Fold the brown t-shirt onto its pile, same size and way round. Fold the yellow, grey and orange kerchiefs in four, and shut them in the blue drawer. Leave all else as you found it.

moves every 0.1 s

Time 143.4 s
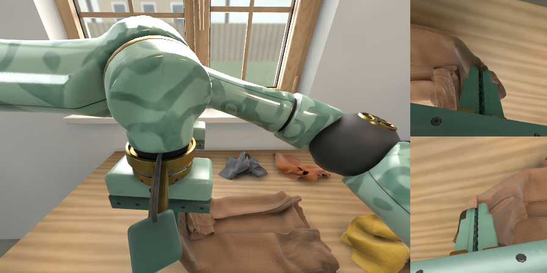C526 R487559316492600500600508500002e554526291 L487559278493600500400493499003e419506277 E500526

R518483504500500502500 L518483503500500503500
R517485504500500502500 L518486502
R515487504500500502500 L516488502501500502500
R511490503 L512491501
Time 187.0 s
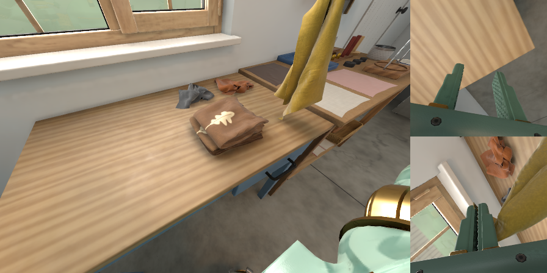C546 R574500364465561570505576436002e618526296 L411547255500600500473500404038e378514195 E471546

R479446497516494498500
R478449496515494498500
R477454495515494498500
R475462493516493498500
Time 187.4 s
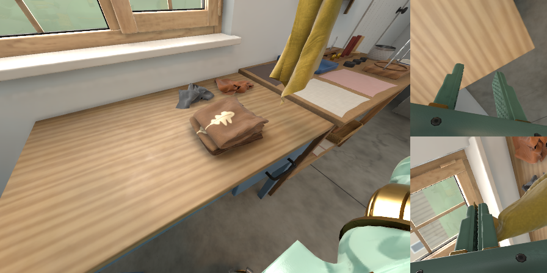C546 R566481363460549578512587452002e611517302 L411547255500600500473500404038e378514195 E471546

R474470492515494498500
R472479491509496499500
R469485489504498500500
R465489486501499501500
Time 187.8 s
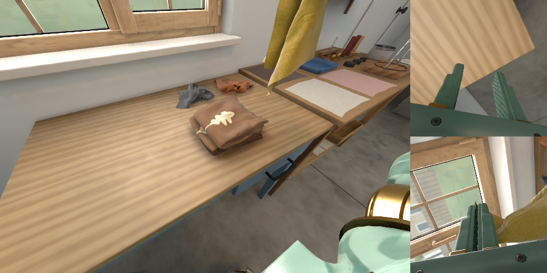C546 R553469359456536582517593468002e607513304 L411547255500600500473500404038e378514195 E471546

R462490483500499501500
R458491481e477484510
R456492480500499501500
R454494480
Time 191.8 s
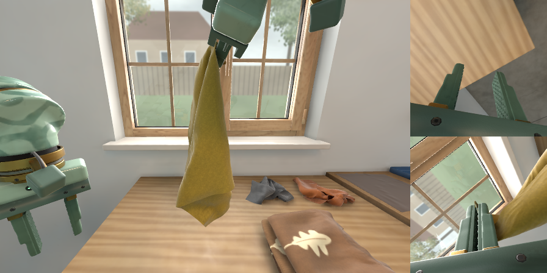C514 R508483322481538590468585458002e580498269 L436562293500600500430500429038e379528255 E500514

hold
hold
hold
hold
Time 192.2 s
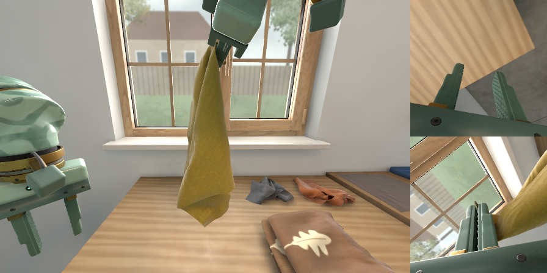C514 R508483322481538590468585457002e580498269 L436562293500600500430500429038e379528255 E500514

hold
hold
hold
L502498500499499498500
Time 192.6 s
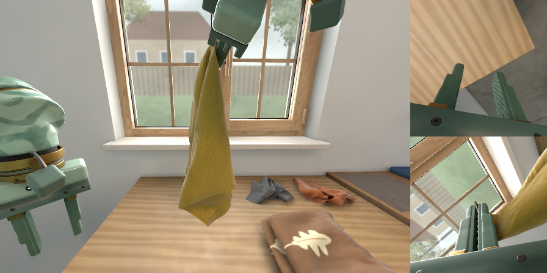C514 R508483322481538590468585457002e580498269 L436562293500600500430500429038e379528255 E500514

L505497500498497496500
L508496500497495493500
L510495500496494490506
L512493501495492488500
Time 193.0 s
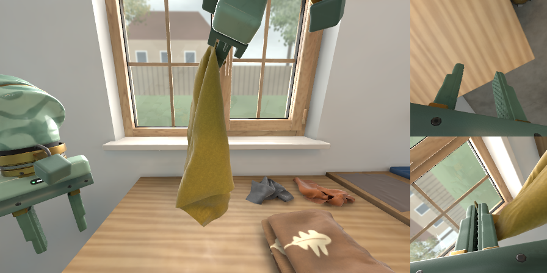C514 R508483322481538590468585457002e580498269 L439560293510599496435503424044e379530256 E500514

L513492501495491487500
L514492502495491486500
L514492502494491486503
L515491502494491486500
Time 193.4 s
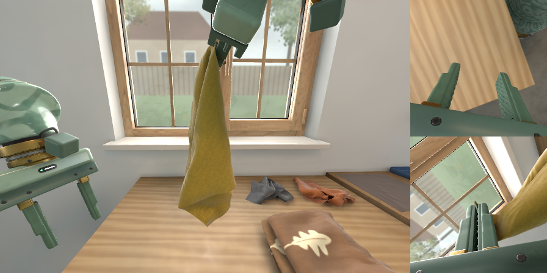C514 R508483322481538590468585457002e580498269 L445557294530595491447509416047e378534258 E500514

L515491502494491486500
L514491502494491486500
L514491502494491486505
L514490502494490486500
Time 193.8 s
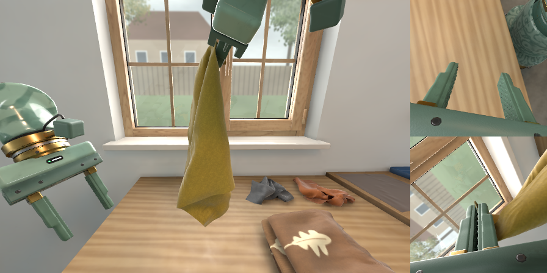C514 R508483322481538590468585457002e580498269 L450554295547588488459510410052e377539258 E500514

L514490502494490486500
L513490503495491486500
L514490503495491485504
L514490503494491485500
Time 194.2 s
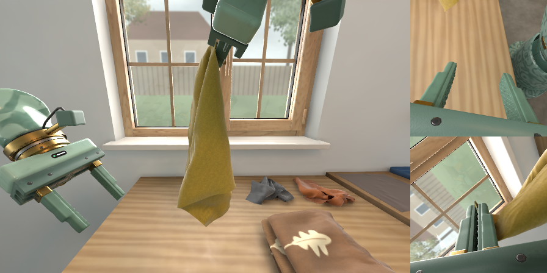C514 R508483322481538590468585457002e580498269 L456550297565575490474510404056e376544257 E500514

L513490503494491486500
L513490503494491486500
L513490503494491486500e495508493
L511490503495491487500
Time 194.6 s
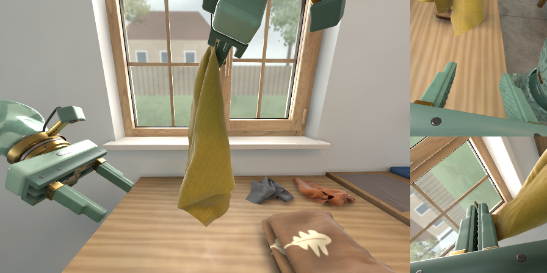C514 R508483322481538590468585457002e580498269 L462546298582557495490504401056e374548255 E500514

L509491502496492489504
L508494502497494492500
L505496502498496494500
L503497500
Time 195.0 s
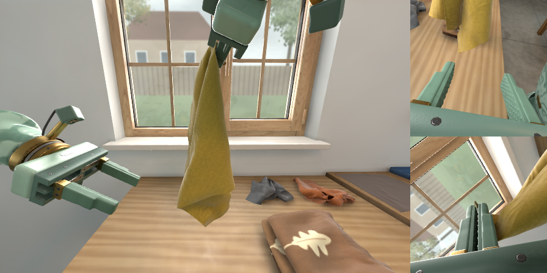C514 R508483322481538590468585457002e580498269 L466543300589546500500500400060e373550253 E500514

hold
hold
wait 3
R500499499500499500500 L500499500499500499500
R500499498500496500500 L500499501
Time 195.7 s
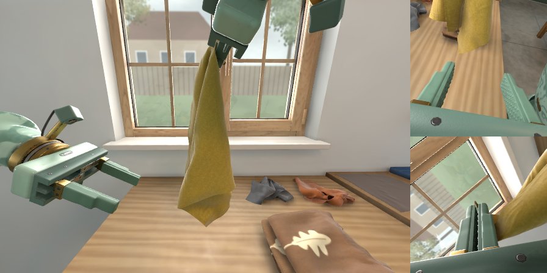C514 R508483322480538590468585457002e580499269 L466543300589545500500500400060e373550253 E500514

R500499497500493500500 L500498502500500499500
R500499496500491500500 L500498502500500499500
R499500495500489500500 L499497503500500498500
R499499495500487501500 L499497503500500497500
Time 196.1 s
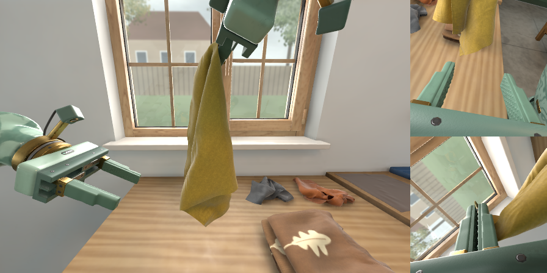C514 R508483321470538587474585454002e584502271 L466542301590543500500500400060e373551254 E500514

R499499495499486501500 L499497504500500497500
R499499494500486500500 L499498504500500498500
R499499494500486500500 L499498504500500498500
R499499495500487500500 L499497503500500497500
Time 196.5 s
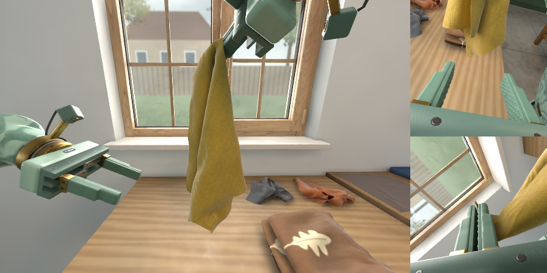C514 R508483319453538579484585450002e588508275 L465541303592540500500500400060e373552254 E500514

R499499495500487500500 L499497504500500497500
R498499494500486500500 L499498504500500497500
R499499495500486500500 L499498504500500497500
R499500495499486500500 L499498503
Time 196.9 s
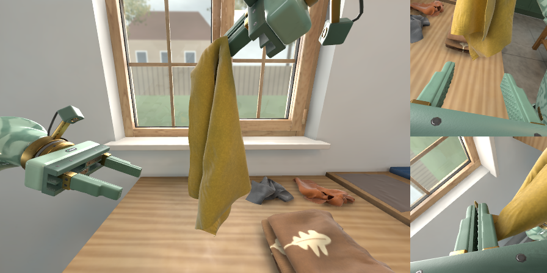C514 R507482317438538569494585447002e590513277 L465541305593536500500499400060e373553254 E500514

R499500495499486500500 L499498503500500498500
R499499494500487500500 L499498503500500497500
R499499495500487500500 L500498504500500497500
R499499495500486500500 L500498504500500498500
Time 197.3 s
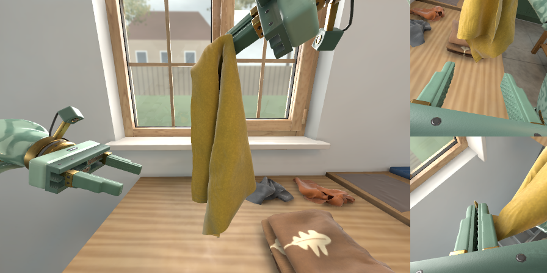C514 R507483316426538555504585447002e590518280 L464540306594533500500499400060e374554255 E500514

R499499495500486500500 L499498504500500498500
R499500494500486500500 L499498503500500497500
R499500494500487500500 L499499503500500497500
R499499495500487500500 L499499503500500498500
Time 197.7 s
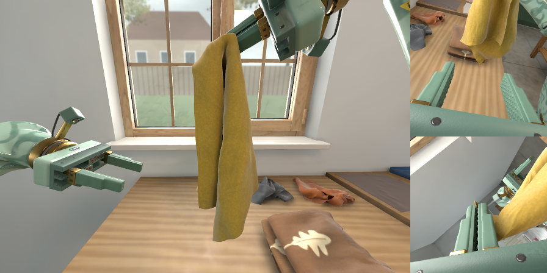C514 R506483314417538540514585449002e589522282 L464540308596529500500499400060e374555255 E500514

R499499496500488500500 L499498503500500498500
R499499496500489500500 L499498503500500498500
R499500496500492500500 L499499502
R500499497500494500500 L500499501500500499500
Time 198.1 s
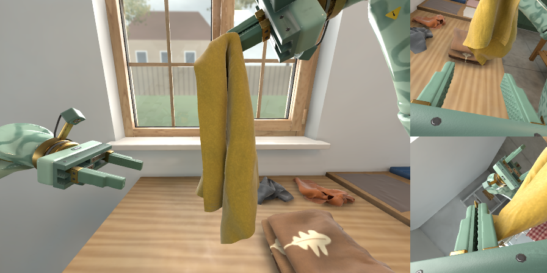C514 R506483312411538526522585451002e587524284 L463539310596527500500499400060e374555256 E500514

R500499498 L500499500
hold
hold
hold
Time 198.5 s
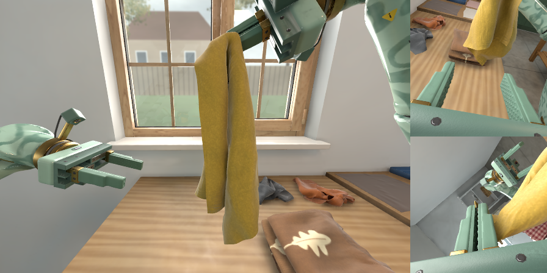C514 R506483312411538524523585452002e587524284 L463539310596527499500499400060e374555256 E500514

hold
hold
hold
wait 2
L502499495501499500500
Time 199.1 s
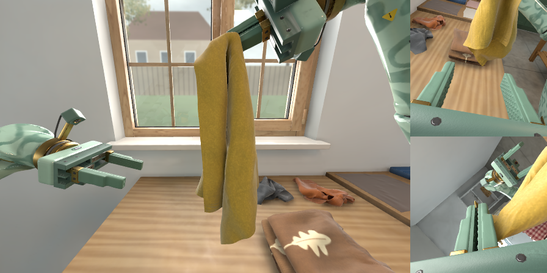C514 R506483312411538524523585452002e587524284 L463539310596527500500499400060e374555256 E500514

L505499491501498500495
L507499486500497499500
L510500482500497499496
L513500479500496499500
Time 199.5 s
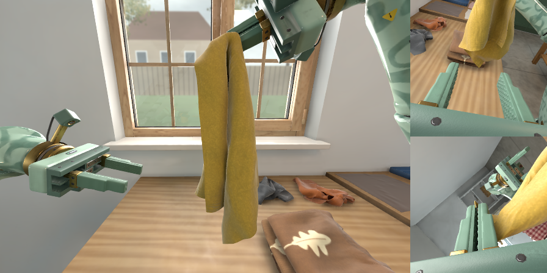C514 R506483312411538524523585452002e587524284 L466539305597526503504500400051e372556252 E500514

L515499478500496499496
L516499479500495499500e494496489
L517500480500495499495e495494490
L517500483501495499500
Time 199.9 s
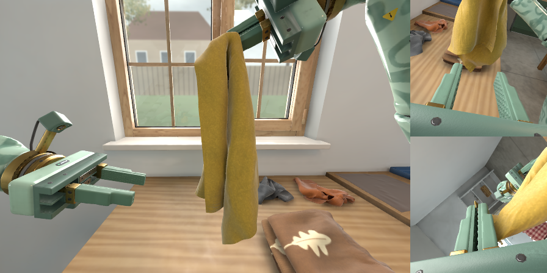C514 R506483312411538524523585452002e587524284 L473539296596524510511500401042e370554248 E500514

L517500485501496499497
L518501489500495499500
L519501491500495499495
L519500493500495499500
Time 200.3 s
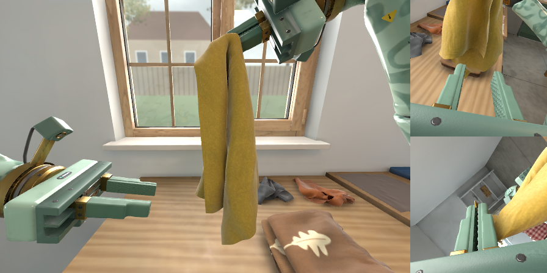C514 R506483312411538524523585452002e587524284 L481540292596523517518501402034e370552248 E500514

L519500495500496499500
L520501497500497500500
L521502499
L521503500
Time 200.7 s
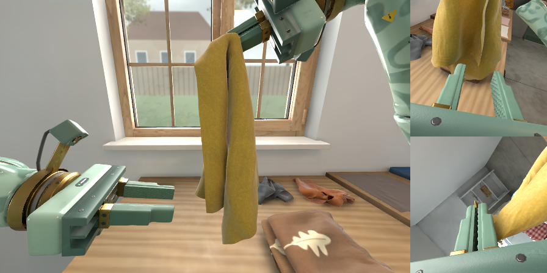C514 R506483312411538524523585452002e587524285 L489540291595522521522500402034e373550254 E500514

L521504502
L522505503
L523505504
L521505505
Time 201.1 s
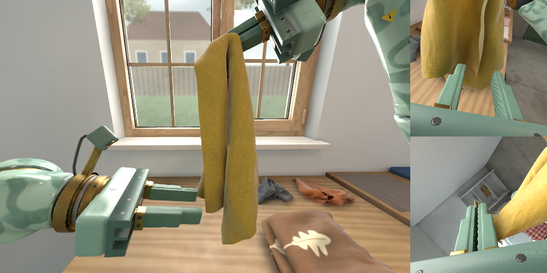C514 R506483312411538524523585452002e587524284 L497542292595522521522500402034e379547262 E500514

L518504506e513494515
L514503505
L510502504
hold
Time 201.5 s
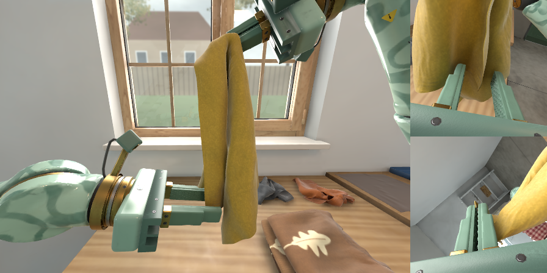C514 R506483312411538524523585452002e587524284 L505544295595522521522500402034e384546268 E500514

hold
hold
L500500499
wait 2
L500499499500500500466
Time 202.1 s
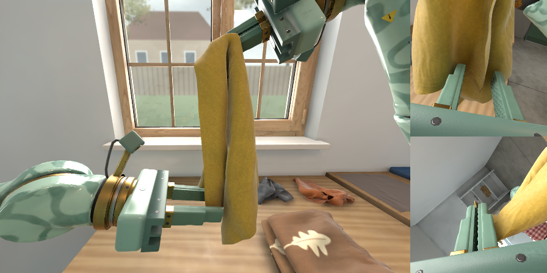C514 R506483312411538524523585452002e587524284 L505545295595522521522500402034e384546268 E500514

hold
hold
hold
hold
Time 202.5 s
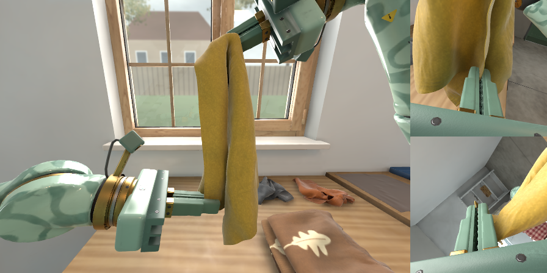C514 R506483312411538524523585452002e587524284 L505544295595522521522500402002e384546268 E500514

hold
hold
hold
R500500499500502499500 L498500500501500501500
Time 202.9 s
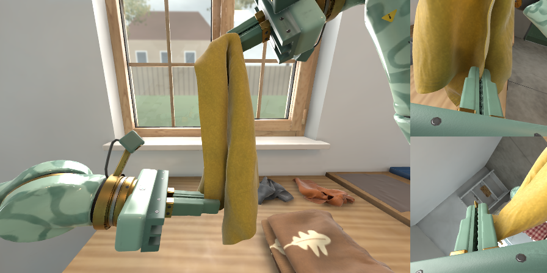C514 R506483312411538524523585452002e587524284 L505544295595522521522500402002e384546268 E500514

R501500499501505499500 L495500500501500502500
R501501498501508498500 L492499499501500504500
R501502498501510497500 L489498499502500505500
R501504498502512496500 L487498499502500507500
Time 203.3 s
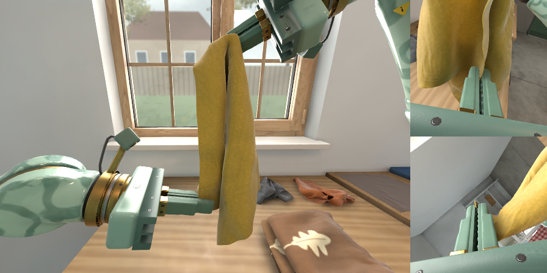C514 R506484312415540534520584451002e588522283 L502544295594526522522503402002e382545266 E500514

R501505497502514496500 L485498500502500507500
R502506497502515496500 L484496500502500508500
R502506497502515496500 L483495500503500508500
R503507497502515495500 L482495500503500508500
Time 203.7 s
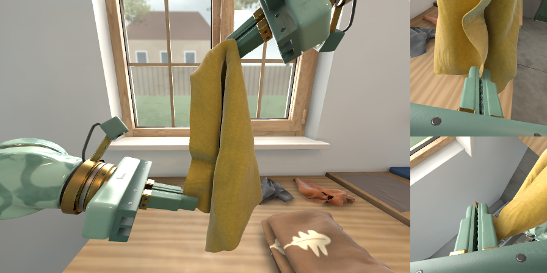C514 R507486311426543552514585449002e592518279 L495543295590536523521509403002e379542262 E500514

R503508497501514495500 L482495500502500508500
R503509497502514496500 L482493501502500508500
R503509497502515496500 L482492501502500508500
R503509496501515496500e497486492 L481493501503500509500
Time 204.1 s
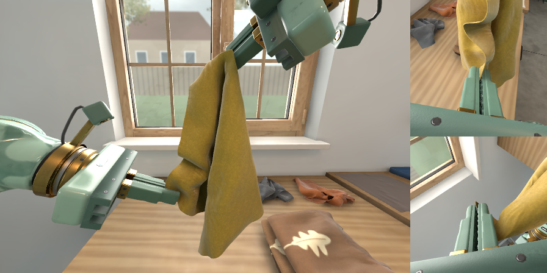C514 R508490310442546567509586449002e593512275 L488541296586545524520514403002e377540258 E500514

R502509496499514497500 L480493501503500509500
R501511496497513498500 L480493502502500511500
R502513495494513500500 L479492502502499514500
R502514494492512501500 L479490502502499515500
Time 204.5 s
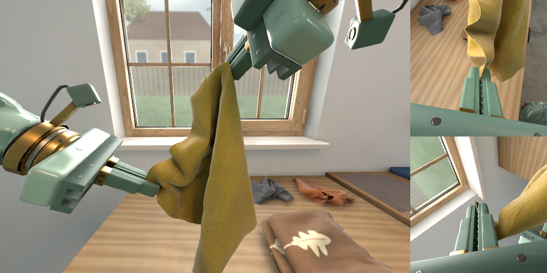C514 R509495309457550575500583444002e591507272 L479538297577558526518520404002e377536256 E500514

R502514494492512501500 L478488503503499515500
R501516494492512501500 L477487504502499515500e504479495
R501518494492512501500 L476486504502499515500
R502519493491512502500e494493496 L476484504502499515500
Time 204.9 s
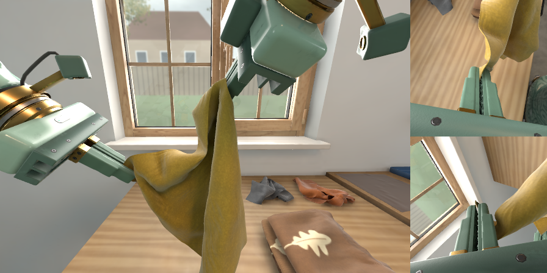C514 R509501306469558575488576436002e590501268 L469532298563572528514525404002e378527254 E500514

R502519493491512502500e493495500 L476482504503499515500
R501521493492512502500e493495499 L475481505503499515500
R501521493492511501500e493496500 L475481505503499514500e509482499
R501520494493510501500e492499502 L477482506502499513500e509486502
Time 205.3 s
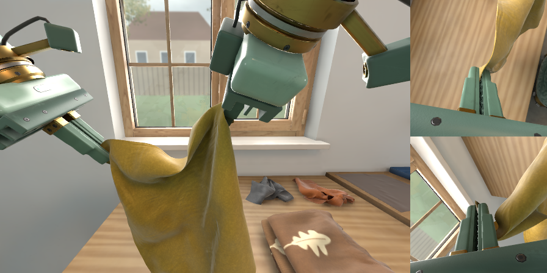C514 R510510304479567572475567430002e587500268 L458525300547583532509531405002e381519253 E500514

R501517495494509501500e493499502 L480484505502499512500e509488503
R501513496495507501500 L485488504502499509500e507491502
R500509496496505501500 L490490502501499506500e505493501
R500505497498503500500 L494494501e503497501
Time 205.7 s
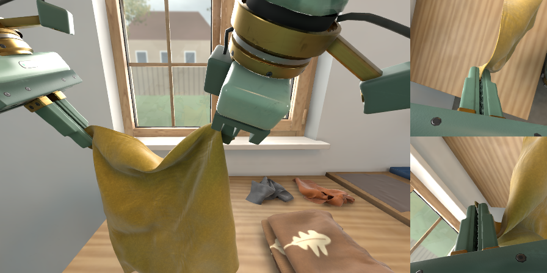C514 R510516303486572568466561429002e585499268 L451520302535587533506533406002e384515253 E500514

L498498500
L500500500501500501500
hold
hold
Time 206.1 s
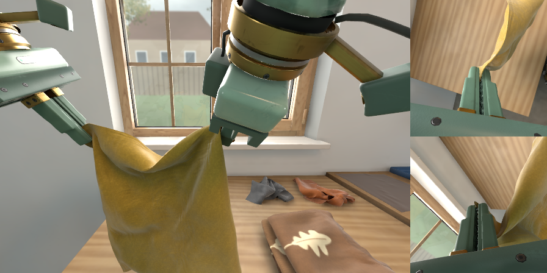C514 R510517302487572568466561429002e585499268 L451519302534588534506534406002e385515253 E500514

hold
hold
hold
hold
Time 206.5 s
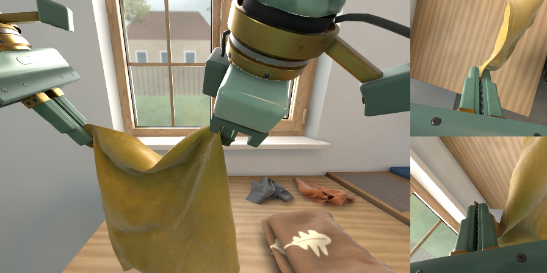C514 R510517302487572568466561429002e585499268 L451519302534588534506534406002e384515253 E500514

hold
hold
hold
hold
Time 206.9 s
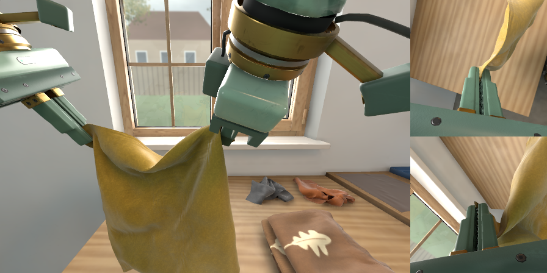C514 R510517302487572568466561429002e585499268 L451519302534588534506534406002e384515253 E500514

hold
hold
hold
hold
